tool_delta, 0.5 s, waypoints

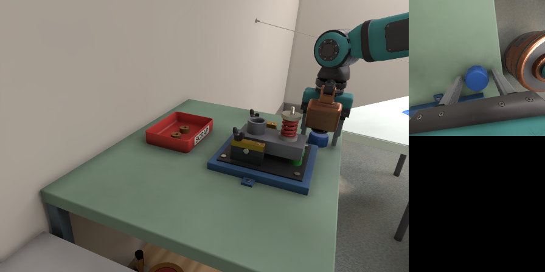R 308 323 693, 0 100 0, 91 0 -42, 66. Camera 1190, 2 43 90, 100 -4 0

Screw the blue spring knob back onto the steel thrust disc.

R500500502500500500470
